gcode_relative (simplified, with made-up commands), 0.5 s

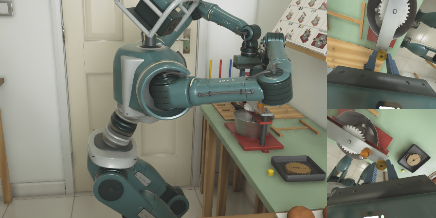R 424 -119 178, 0 1 -100, 68 -74 -1, 27. L 430 93 179, 0 0 -100, -100 -5 0, 27. Base. Camera -144 -1285 579, 16 93 -33, 99 -17 1

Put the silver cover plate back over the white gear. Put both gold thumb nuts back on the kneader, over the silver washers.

T1 G91 G1 X0.0 Y0.1 Z-5.7 A0.0 B0.0 C0.5 S0.0
T2 G91 G1 X1.6 Y0.0 Z-4.5 A0.0 B0.0 C0.0 S0.4
